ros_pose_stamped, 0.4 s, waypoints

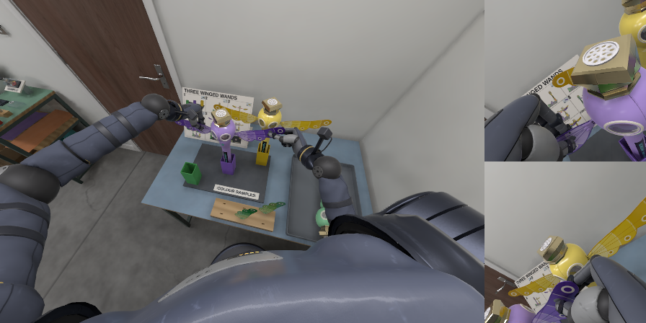R 476 -233 377, 64 74 -22, 72 -67 -16, 0, tips 14 41 124, 24 49 125, 5 53 125, -10 43 56, -22 42 51. L 631 9 328, 2 -15 -99, -80 59 -11, 0, tips 15 -40 124, 21 -50 126, 4 -49 125, -13 -47 122, -27 -49 109. Base. Head -16 57. Camera 118 -19 810, 52 -15 -84, -28 -96 0
right_pose: {position: {x: 0.4760, y: -0.2327, z: 0.3767}, orientation: {x: -0.733, y: -0.265, z: -0.546, w: 0.307}}
right_gripper: {position: 0.0000}
right_thumb: {thumb_x: 0.0144, thumb_y: 0.0409, thumb_z: 0.1238}
right_index: {index_x: 0.0239, index_y: 0.0487, index_z: 0.1252}
right_middle: {middle_x: 0.0047, middle_y: 0.0527, middle_z: 0.1248}
right_ring: {ring_x: -0.0102, ring_y: 0.0428, ring_z: 0.0561}
right_little: {little_x: -0.0218, little_y: 0.0419, little_z: 0.0508}
left_pose: {position: {x: 0.6308, y: 0.0094, z: 0.3280}, orientation: {x: 0.447, y: -0.891, z: 0.074, w: 0.024}}
left_gripper: {position: 0.0000}
left_thumb: {thumb_x: 0.0151, thumb_y: -0.0397, thumb_z: 0.1237}
left_index: {index_x: 0.0210, index_y: -0.0501, index_z: 0.1256}
left_middle: {middle_x: 0.0036, middle_y: -0.0487, middle_z: 0.1247}
left_ring: {ring_x: -0.0128, ring_y: -0.0466, ring_z: 0.1216}
left_little: {little_x: -0.0273, little_y: -0.0492, little_z: 0.1093}
base: {forward: 0.0000, left: 0.0000, turn_left: 0.000}
head: {pan: -0.280, tilt: 0.995}

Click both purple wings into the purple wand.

right_pose: {position: {x: 0.4727, y: -0.2371, z: 0.3424}, orientation: {x: -0.671, y: -0.234, z: -0.607, w: 0.356}}
right_gripper: {position: 0.0001}
right_thumb: {thumb_x: 0.0243, thumb_y: 0.0760, thumb_z: 0.1037}
right_index: {index_x: 0.0161, index_y: 0.0273, index_z: 0.1134}
right_middle: {middle_x: 0.0050, middle_y: 0.0388, middle_z: 0.1171}
right_ring: {ring_x: -0.0106, ring_y: 0.0424, ring_z: 0.0557}
right_little: {little_x: -0.0214, little_y: 0.0419, little_z: 0.0507}
left_pose: {position: {x: 0.6300, y: 0.0084, z: 0.3283}, orientation: {x: 0.447, y: -0.891, z: 0.074, w: 0.025}}
left_gripper: {position: 0.0002}
left_thumb: {thumb_x: 0.0170, thumb_y: -0.0717, thumb_z: 0.1067}
left_index: {index_x: 0.0182, index_y: -0.0256, index_z: 0.1129}
left_middle: {middle_x: 0.0046, middle_y: -0.0420, middle_z: 0.1210}
left_ring: {ring_x: -0.0118, ring_y: -0.0428, ring_z: 0.1196}
left_little: {little_x: -0.0274, little_y: -0.0495, little_z: 0.1093}
base: {forward: -0.0001, left: 0.0000, turn_left: 0.000}
